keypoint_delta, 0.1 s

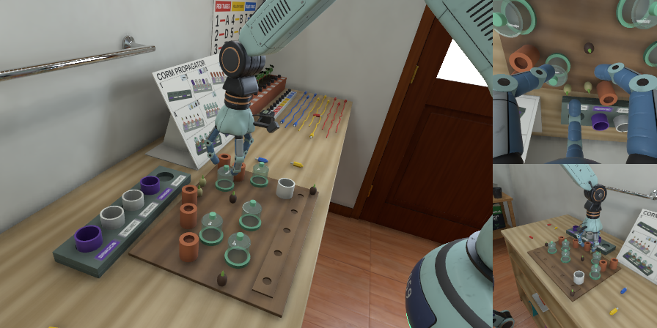R 0 372 657, -2 100 1, -67 -1 -74, 57, tips 0 -37 146, 32 18 146, -32 18 146. Base. Camera 481, 5 49 87, 99 -11 0

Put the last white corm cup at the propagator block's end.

R551500508502500506500500495t500499500i500500500m499500500 B500500500
